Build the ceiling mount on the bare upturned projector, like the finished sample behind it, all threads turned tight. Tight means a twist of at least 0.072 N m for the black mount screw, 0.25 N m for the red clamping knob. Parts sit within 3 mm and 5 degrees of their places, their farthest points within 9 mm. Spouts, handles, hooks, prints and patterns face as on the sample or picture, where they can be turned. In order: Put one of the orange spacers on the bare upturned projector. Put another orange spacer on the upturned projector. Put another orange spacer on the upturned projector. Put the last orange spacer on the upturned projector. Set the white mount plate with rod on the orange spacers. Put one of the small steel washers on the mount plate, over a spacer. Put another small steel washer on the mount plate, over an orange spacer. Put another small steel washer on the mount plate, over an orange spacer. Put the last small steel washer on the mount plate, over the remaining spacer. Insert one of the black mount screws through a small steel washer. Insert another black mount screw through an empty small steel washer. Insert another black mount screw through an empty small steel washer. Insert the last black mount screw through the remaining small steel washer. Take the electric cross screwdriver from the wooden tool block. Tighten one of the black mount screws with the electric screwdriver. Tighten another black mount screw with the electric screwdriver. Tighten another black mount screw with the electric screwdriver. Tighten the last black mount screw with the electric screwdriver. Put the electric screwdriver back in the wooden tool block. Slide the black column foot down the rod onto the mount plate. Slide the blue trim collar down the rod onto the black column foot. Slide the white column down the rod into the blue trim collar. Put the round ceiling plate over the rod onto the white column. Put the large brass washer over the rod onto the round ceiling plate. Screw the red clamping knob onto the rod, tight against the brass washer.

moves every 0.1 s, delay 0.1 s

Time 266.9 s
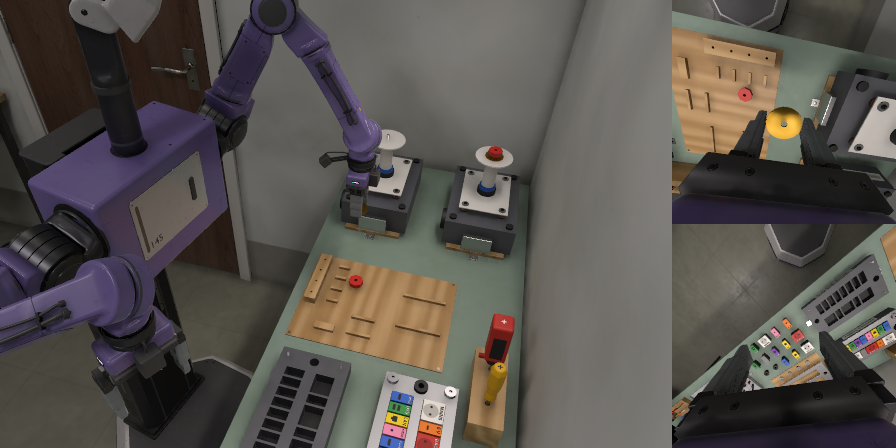C542 R431681366500600500570500571094e352652352 L513727529500600499528501596048e465605538

L522467567e486496512
L523467567e491497504
L523466567e496499503
L523467567e502501502
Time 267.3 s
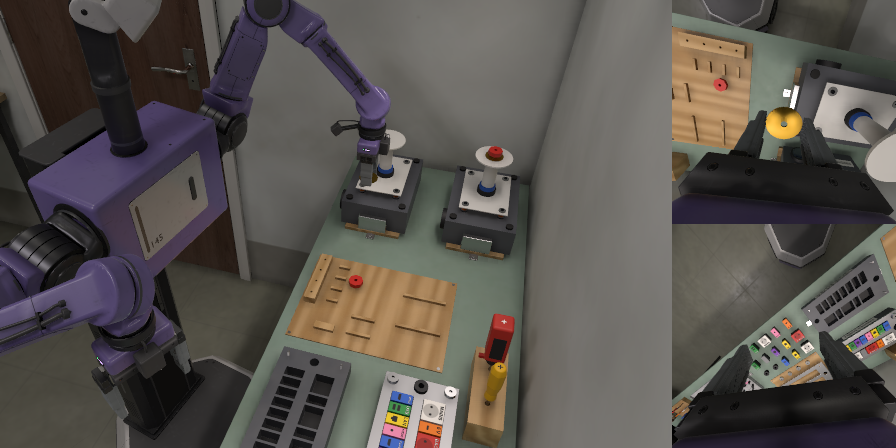C542 R431681366500600500570500571094e352652352 L520718549500600499528501596048e460604545

L522469568e509504500
L522473568e516507497
L523478569e525512497
L522486566e531517498
